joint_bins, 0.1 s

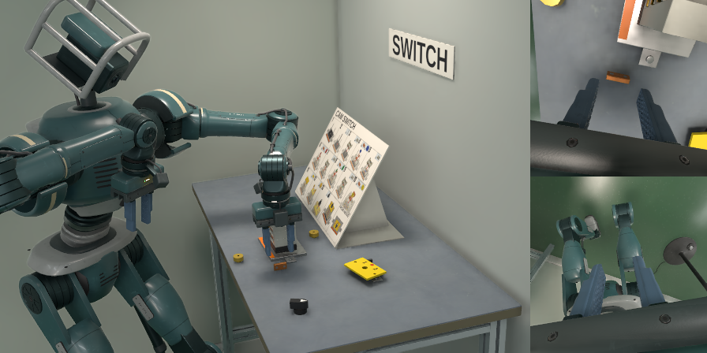R joints 111 41 -89 128 -59 92 -92, 277 -120 1022, -17 -1 -99, 0 -100 1, 33. L joints 78 46 -86 110 81 -89 22, 426 179 859, 0 0 -100, 66 75 0, 46. Torso joints 348. Base. Camera 1269 -998 1586, -56 75 -35, 82 57 -7

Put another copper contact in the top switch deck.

128 128 128 128 128 128 128 77 127 128 128 128 127 129 128 105 128 128 128 128
